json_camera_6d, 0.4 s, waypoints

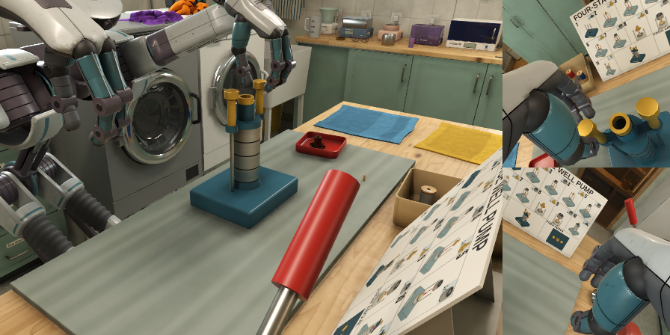R -203 -56 510, -1 90 44, 81 26 -52, 49, tips 21 23 153, 34 92 154, 9 93 155. L 17 -177 832, -2 90 44, -91 -19 36, 28, tips 21 -33 153, 34 -82 154, 9 -82 154. Camera 1374, 1 -90 -44
{"right": {"position": [-0.203, -0.056, 0.510], "rotation": [0.583, -0.351, 0.733, 0.812, 0.258, -0.523], "gripper": 0.049, "thumb": [0.021, 0.023, 0.153], "index": [0.034, 0.092, 0.154], "middle": [0.009, 0.093, 0.155]}, "left": {"position": [0.017, -0.177, 0.832], "rotation": [-0.406, 0.392, -0.825, -0.914, -0.190, 0.359], "gripper": 0.028, "thumb": [0.021, -0.033, 0.153], "index": [0.034, -0.082, 0.154], "middle": [0.009, -0.082, 0.154]}}

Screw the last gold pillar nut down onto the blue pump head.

{"right": {"position": [-0.203, -0.056, 0.510], "rotation": [0.583, -0.351, 0.733, 0.812, 0.258, -0.523], "gripper": 0.050, "thumb": [0.021, 0.023, 0.153], "index": [0.034, 0.093, 0.154], "middle": [0.009, 0.093, 0.154]}, "left": {"position": [0.014, -0.178, 0.830], "rotation": [-0.407, 0.392, -0.825, -0.913, -0.191, 0.360], "gripper": 0.028, "thumb": [0.021, -0.034, 0.153], "index": [0.034, -0.082, 0.155], "middle": [0.009, -0.081, 0.154]}}
